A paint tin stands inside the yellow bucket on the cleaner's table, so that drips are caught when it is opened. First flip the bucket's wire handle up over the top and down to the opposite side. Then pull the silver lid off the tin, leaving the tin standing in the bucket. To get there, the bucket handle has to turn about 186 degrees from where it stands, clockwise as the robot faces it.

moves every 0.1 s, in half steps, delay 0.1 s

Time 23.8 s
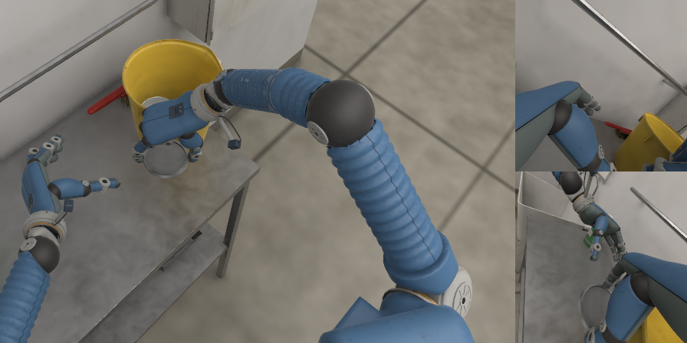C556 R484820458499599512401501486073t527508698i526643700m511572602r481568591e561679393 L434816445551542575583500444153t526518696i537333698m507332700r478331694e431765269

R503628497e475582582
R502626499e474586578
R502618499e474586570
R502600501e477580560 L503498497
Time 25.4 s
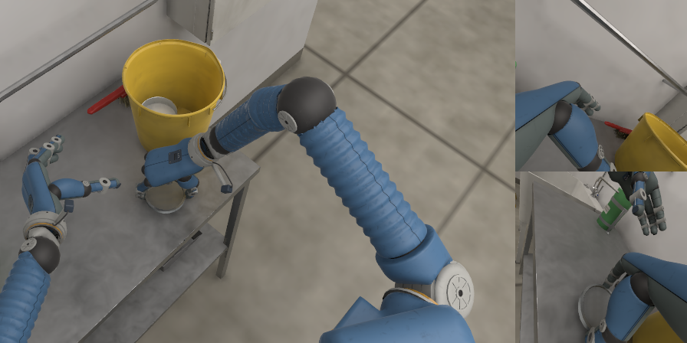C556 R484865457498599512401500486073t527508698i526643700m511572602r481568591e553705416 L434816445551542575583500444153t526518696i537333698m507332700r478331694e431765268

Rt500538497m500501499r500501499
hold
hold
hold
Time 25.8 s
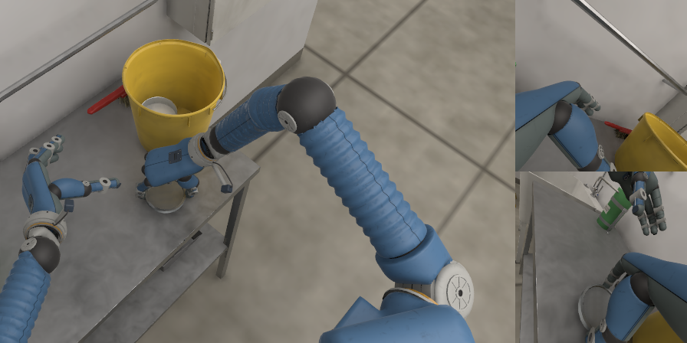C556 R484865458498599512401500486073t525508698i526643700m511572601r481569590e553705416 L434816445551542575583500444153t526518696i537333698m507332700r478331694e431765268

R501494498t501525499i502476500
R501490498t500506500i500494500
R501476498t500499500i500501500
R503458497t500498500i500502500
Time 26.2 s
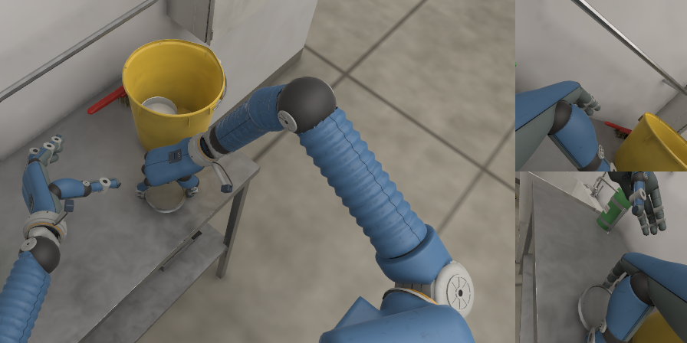C556 R484865458498599512401500486074t525508698i526643700m511573601r481569590e553705416 L434816445551542575583500444153t526518696i537333698m507332700r478331694e431765268

R504434495t500497500i500503500
R502416492t500494500i500505500m500499502r500499502
R501402488t501487500i500512500m500499508r500498507
R501394484t501490500i500508500m500497512r500495510
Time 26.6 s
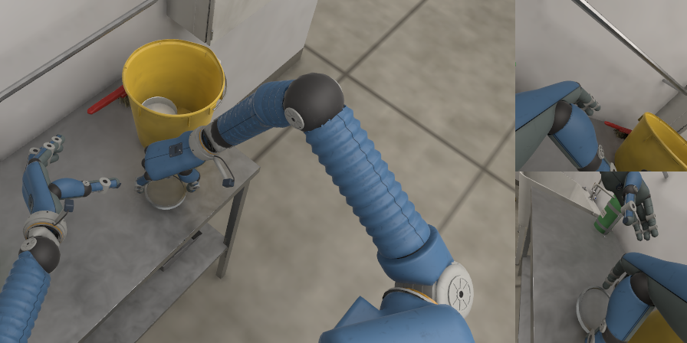C556 R484855458498599513401499486081t525503698i526648700m511572601r481569590e556698412 L434816445551542575583500444153t526518696i537333698m507332700r478331694e431765268

R502392480m500498512r500496511
R502396478m500500509r500499508
R502410480m500501506r500500505
R503426482t500501500r500500503
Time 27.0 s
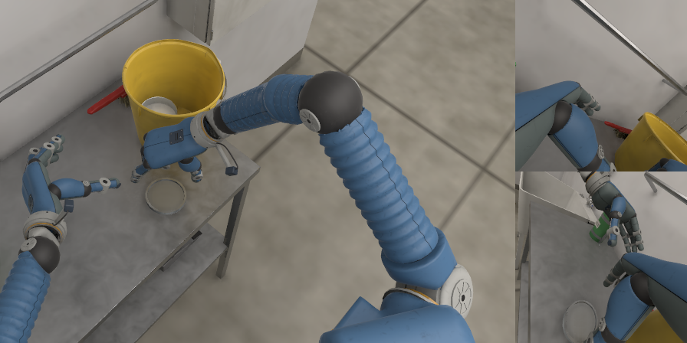C556 R484837455497599513401499486093t526493698i526656700m511570616r481564603e560685402 L434816445551542575583500444153t526518696i537333698m507332700r478331694e431765268

R503454490
R502478494m500500501r500500501
hold
hold
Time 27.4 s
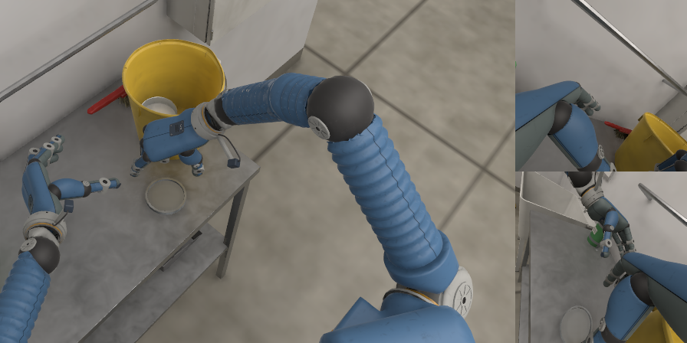C556 R484827453498599513401500486093t526494698i526656700m511570619r481564606e561680395 L434816445551542575583500444153t526518696i537333698m507332700r478331694e431765269

R502498499
hold
hold
hold
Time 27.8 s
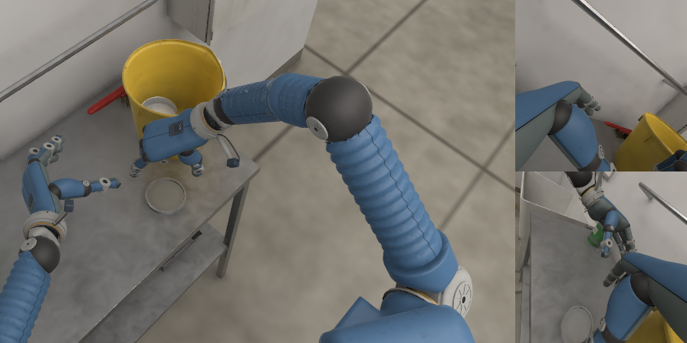C556 R484827453498599512401500486093t526494698i526656700m511570620r481564606e561680395 L434816445551542575583500444153t526518696i537333698m507332700r478331694e431765269

hold
hold
hold
hold
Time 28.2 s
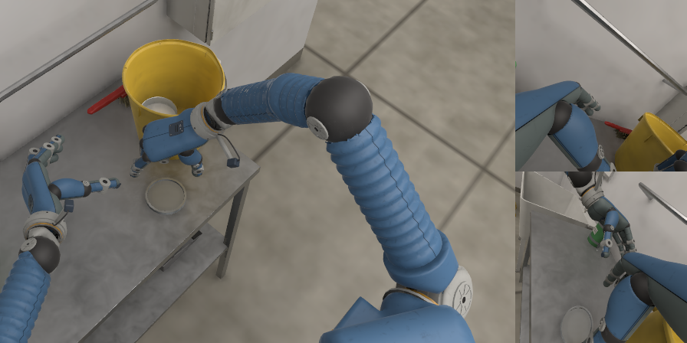C556 R484827453498599512401500486093t526494698i526656700m511570620r481564606e561680395 L434816445551542575583500444153t526518696i537333698m507332700r478331694e431765269

hold
hold
hold
hold
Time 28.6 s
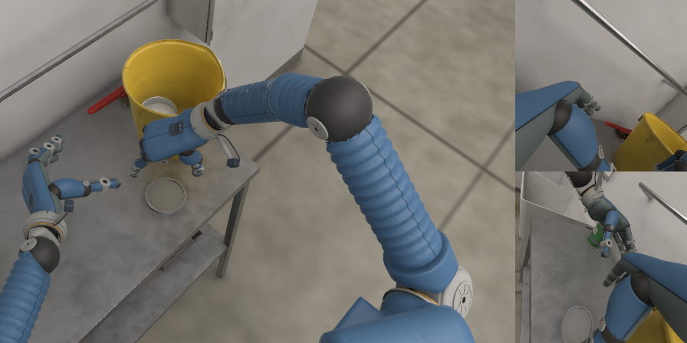C556 R484827453498599512401500486093t526494698i526656700m511570620r481564606e561680395 L434816445551542575583500444153t526518696i537333698m507332700r478331694e431765269

hold
hold
hold
hold
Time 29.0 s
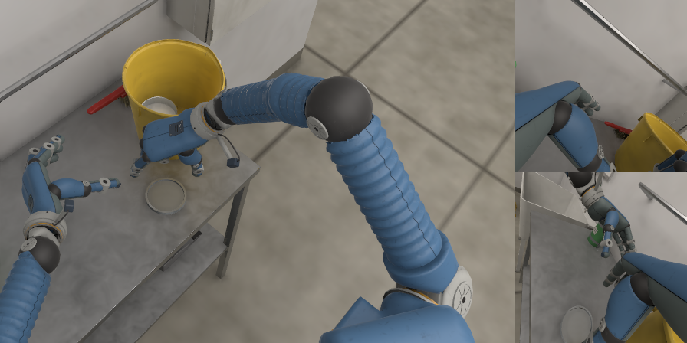C556 R484827453498599512401500486093t526494698i526656700m511570620r481564606e561680395 L434816445551542575583500444153t526518696i537333698m507332700r478331694e431765269

done
